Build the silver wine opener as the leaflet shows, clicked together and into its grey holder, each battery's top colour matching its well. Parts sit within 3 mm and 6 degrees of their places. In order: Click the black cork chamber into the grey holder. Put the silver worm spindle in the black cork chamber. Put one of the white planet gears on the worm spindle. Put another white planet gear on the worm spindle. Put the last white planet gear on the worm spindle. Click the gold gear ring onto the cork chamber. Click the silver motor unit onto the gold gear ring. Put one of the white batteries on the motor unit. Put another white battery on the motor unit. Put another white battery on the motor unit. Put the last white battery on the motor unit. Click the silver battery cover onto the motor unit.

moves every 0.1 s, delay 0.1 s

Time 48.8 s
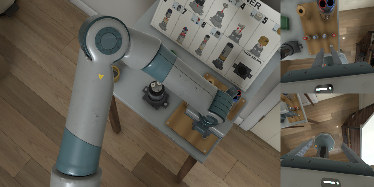C570 R558731244500600500551500414128e601680173 L544801324499600501582501442030e474689349

L509512491
hold
L501502498
hold
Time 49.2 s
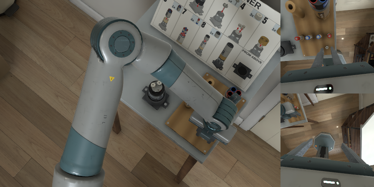C570 R558731244500600500551500414128e601680173 L547805322500600500583500444030e481691348

hold
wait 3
L499506499
L499513499
L499516499
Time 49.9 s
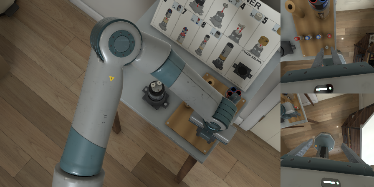C570 R558731244500600500551500414128e601680173 L547805322500600500583500444030e481691349

L500514499
L500509498
hold
hold
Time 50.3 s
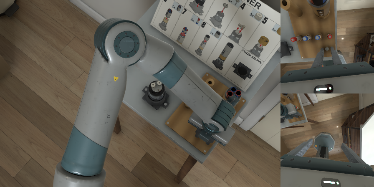C570 R558731244500600500551500414128e601680173 L547810322500600500583500444030e483693349

hold
hold
L500499499501500500470
hold
hold
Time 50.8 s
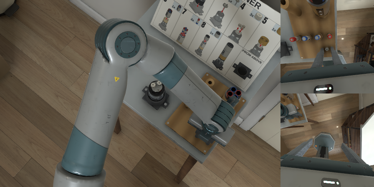C570 R558731244500600500551500414128e601680173 L547811322500600500583500444025e483693349

hold
hold
hold
L496486502500498500500
L492473505500495500500
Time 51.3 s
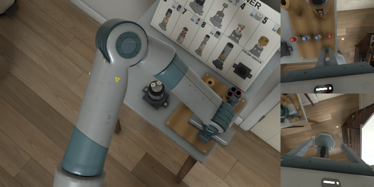C570 R558731244500600500551500414128e601680173 L547811322500600501583500444013e484693349

L482462514500488500500
L471457522500482500500
L464459528500477500500e441492506
L460462532499475501500e438496506
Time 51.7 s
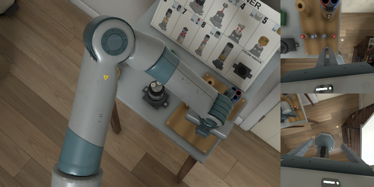C570 R558731244500600500551500414128e601680173 L543802325500600501588500452013e474689349

L459466533500474501500e440500505
L458469534500474501500e442501503
L458472533500474501500
L458474533500474501500
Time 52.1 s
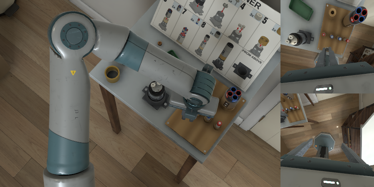C570 R558731244500600500551500414128e601680173 L531791336500600500597500477013e454688351

L458477533500473501500
L459480533501474501500
L462486530501478501500
L467491526501484501500
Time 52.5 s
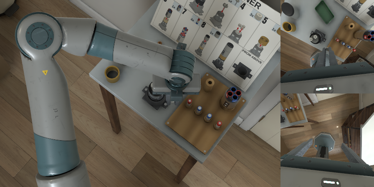C570 R558731244500600500551500414128e602680173 L518784346501600499600500504013e436690350

L477497519501490501500
L486500511
hold
hold
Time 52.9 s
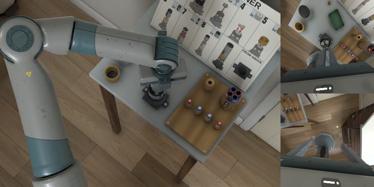C570 R558731244500600500551500414128e602680173 L510782353500600500598500518013e427694350

hold
L499499499
hold
hold
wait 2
